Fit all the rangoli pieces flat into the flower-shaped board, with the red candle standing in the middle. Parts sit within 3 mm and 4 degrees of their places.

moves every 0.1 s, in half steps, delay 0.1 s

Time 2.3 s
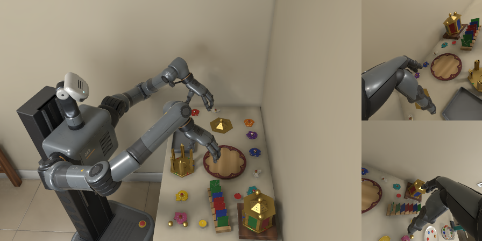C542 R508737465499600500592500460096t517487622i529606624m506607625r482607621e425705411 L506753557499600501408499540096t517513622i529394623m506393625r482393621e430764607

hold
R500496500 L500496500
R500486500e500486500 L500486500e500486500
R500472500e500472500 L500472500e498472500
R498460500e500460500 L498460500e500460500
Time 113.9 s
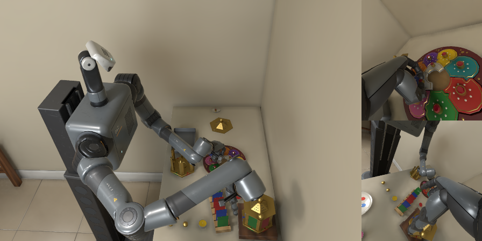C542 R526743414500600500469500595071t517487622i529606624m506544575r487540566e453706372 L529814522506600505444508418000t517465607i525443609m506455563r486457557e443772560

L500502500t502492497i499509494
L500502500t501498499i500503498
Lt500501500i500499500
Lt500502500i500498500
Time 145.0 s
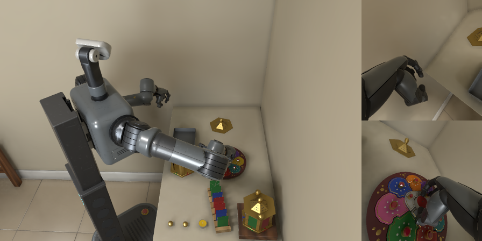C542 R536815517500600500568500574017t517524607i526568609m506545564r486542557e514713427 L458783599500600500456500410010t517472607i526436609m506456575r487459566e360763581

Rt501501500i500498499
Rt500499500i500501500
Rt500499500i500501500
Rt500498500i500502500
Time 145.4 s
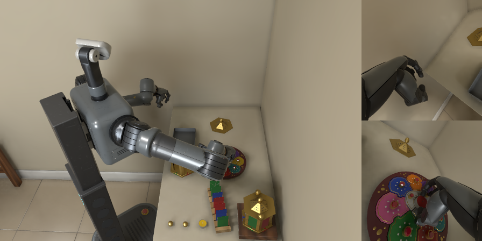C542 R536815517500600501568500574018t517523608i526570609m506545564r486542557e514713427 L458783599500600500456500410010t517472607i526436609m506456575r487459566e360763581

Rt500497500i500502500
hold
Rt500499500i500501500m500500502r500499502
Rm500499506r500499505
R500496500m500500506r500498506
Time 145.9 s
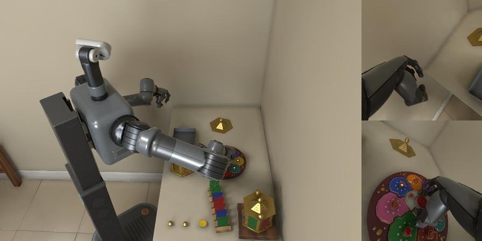C542 R536815517500600501568500574022t517520608i526572609m506544566r487541559e514713427 L458783599500600500456500410010t517472607i526436609m506456575r487459566e360763581

R500492500t500498500i500503500m500500506r500499506
R500484500t500496500i500505500m500500505r500499505
R500478500m500499504r500500503
R498472500m500500503r500500502e502476498
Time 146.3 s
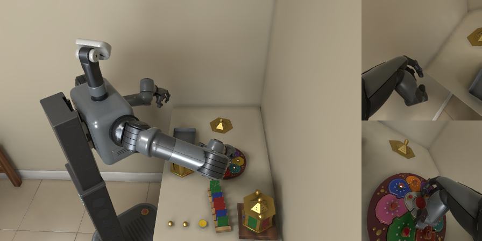C542 R536812517500600501568500573028t517516608i527577609m506544574r487540566e514711426 L458783599500600500456500410010t517472607i526436609m506456575r487459566e360763581

R498466500t500498500i500502499e502470498
R500452500t500496502i500503502
R500444500t500498502i500502502
R500436500t500496505i500505506
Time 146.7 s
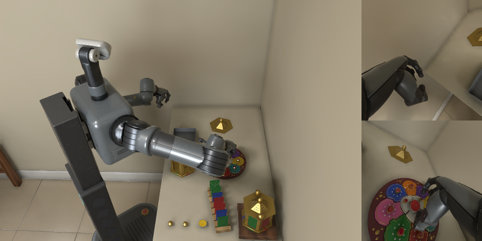C542 R536803517500600501568500574032t517513609i527579611m506544575r487540567e514703424 L458783599500600500456500410010t517472607i526436609m506456575r487459566e360763581

R500434500i500502503
R500440500t500494508i500506508
R498452500i500504506
R500466500
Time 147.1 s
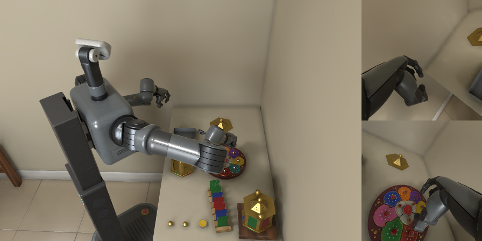C542 R536789517500600501568500574042t516507618i527586620m506544575r487540567e512696421 L458783599500600500456500410010t517472607i526436609m506456575r487459566e360763581

R502478500
R500488502
hold
R500500500
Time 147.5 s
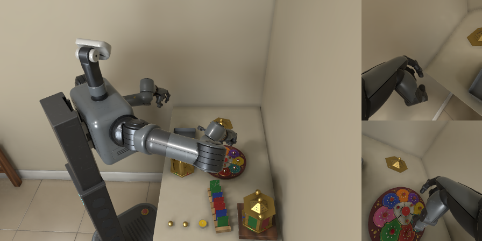C542 R536787517500600500568500573042t516507619i527586620m506544575r487540567e511694420 L458783599500600500456500410010t517472607i526436609m506456575r487459566e360763581

hold
hold
hold
hold
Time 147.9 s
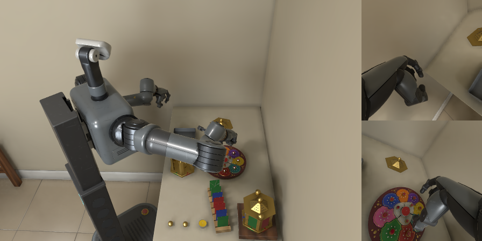C542 R536787517500600500568500574042t516507619i527586620m506544575r487540567e511694420 L458783599500600500456500410010t517472607i526436609m506456575r487459566e360763581

hold
hold
hold
hold
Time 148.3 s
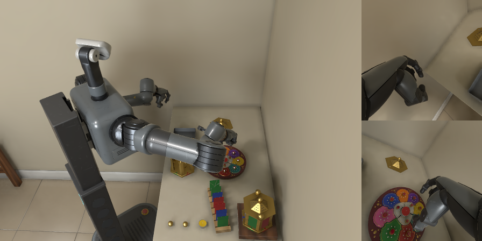C542 R536787517500600500568500574042t516507619i527586620m506544575r487540567e511694420 L458783599500600500456500410010t517472607i526436609m506456575r487459566e360763581

done
